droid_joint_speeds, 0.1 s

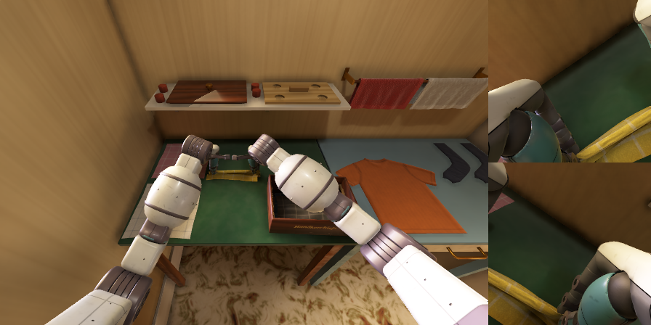R joints 59 24 -50 96 16 -78 49, 775 -47 41, 2 0 -100, 100 0 2, 0, tips 21 46 154, 31 61 155, 6 60 154. L joints 45 13 -20 97 7 -80 22, 778 136 40, 1 1 -100, -100 0 -1, 0, tips 20 -42 154, 26 -60 154, 6 -60 153. Torso joints 495. Base. Head 0 46. Camera 187 0 683, 70 0 -72, 0 -100 0

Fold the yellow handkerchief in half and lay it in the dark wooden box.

[0.00, 0.00, 0.00, 0.00, 0.00, 0.00, 0.00, 1.00, -0.020, -0.140, 0.060, 0.010, 0.160, 0.070, -0.010, 0.100, 0.030, 0.00, 0.00, 0.00, 0.00, 0.00, 0.00, 0.00, 1.00, -0.010, 0.130, 0.040, 0.000, -0.150, 0.050, 0.000, -0.100, 0.010, 0.000, 0.000, 0.000, 0.00, 0.00, 0.00]
